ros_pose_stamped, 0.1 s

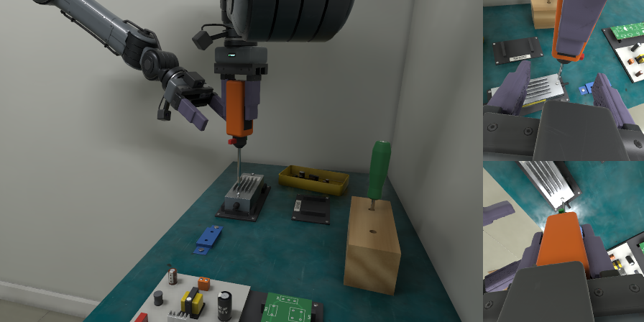R 156 -16 224, 1 -1 -100, 34 -94 1, 46. L 134 46 201, 30 -81 -50, -94 -34 0, 80. Base. Camera -185 -580 326, 50 81 -30, 86 -52 2
right_pose: {position: {x: 0.1559, y: -0.0155, z: 0.2241}, orientation: {x: 0.985, y: 0.170, z: 0.002, w: 0.003}}
right_gripper: {position: 0.0462}
left_pose: {position: {x: 0.1340, y: 0.0461, z: 0.2008}, orientation: {x: 0.709, y: -0.498, z: 0.409, w: 0.286}}
left_gripper: {position: 0.0797}
base: {forward: 0.0000, left: 0.0000, turn_left: 0.000}

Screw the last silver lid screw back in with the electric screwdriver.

right_pose: {position: {x: 0.1563, y: -0.0153, z: 0.2249}, orientation: {x: 0.985, y: 0.170, z: 0.002, w: 0.003}}
right_gripper: {position: 0.0363}
left_pose: {position: {x: 0.1343, y: 0.0464, z: 0.2006}, orientation: {x: 0.709, y: -0.498, z: 0.409, w: 0.286}}
base: {forward: 0.0000, left: 0.0001, turn_left: 0.000}
